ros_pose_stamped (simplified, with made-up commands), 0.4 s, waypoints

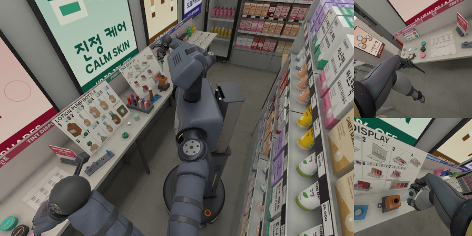R 194 -708 1076, 0 0 -100, 40 -92 0, 14, tips 15 31 124, 24 63 125, 6 57 123, -10 43 56, -22 42 51. L 466 393 1184, 0 0 -100, -100 0 0, 96, tips 15 12 123, 21 -106 124, 4 -106 125, -13 -107 122, -28 -104 102. Base. Camera 143 551 1731, -3 -69 -72, -100 7 -3
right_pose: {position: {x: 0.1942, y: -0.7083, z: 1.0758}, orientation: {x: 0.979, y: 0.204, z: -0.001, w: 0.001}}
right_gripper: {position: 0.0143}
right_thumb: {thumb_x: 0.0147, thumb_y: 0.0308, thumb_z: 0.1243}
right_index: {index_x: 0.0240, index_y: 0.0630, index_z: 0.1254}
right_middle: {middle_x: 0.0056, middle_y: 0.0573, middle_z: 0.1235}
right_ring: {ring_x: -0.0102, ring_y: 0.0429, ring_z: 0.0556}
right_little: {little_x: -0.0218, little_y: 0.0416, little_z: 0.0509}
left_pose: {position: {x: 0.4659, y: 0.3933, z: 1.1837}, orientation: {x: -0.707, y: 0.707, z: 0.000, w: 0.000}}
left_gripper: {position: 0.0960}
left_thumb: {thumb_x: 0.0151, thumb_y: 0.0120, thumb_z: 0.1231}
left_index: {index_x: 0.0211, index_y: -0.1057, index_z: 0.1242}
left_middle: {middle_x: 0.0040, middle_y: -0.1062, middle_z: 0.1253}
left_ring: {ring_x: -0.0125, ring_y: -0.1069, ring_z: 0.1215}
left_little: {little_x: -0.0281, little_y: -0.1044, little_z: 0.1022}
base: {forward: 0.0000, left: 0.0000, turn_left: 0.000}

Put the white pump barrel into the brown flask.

right_pose: {position: {x: 0.1897, y: -0.7073, z: 1.0082}, orientation: {x: 0.978, y: 0.201, z: 0.044, w: 0.019}}
right_gripper: {position: 0.0011}
right_thumb: {thumb_x: 0.0160, thumb_y: 0.0393, thumb_z: 0.1220}
right_index: {index_x: 0.0228, index_y: 0.0555, index_z: 0.1233}
right_middle: {middle_x: 0.0060, middle_y: 0.0569, middle_z: 0.1234}
right_ring: {ring_x: -0.0103, ring_y: 0.0432, ring_z: 0.0552}
right_little: {little_x: -0.0214, little_y: 0.0416, little_z: 0.0510}
left_pose: {position: {x: 0.4659, y: 0.3934, z: 1.1837}, orientation: {x: -0.707, y: 0.707, z: 0.000, w: 0.000}}
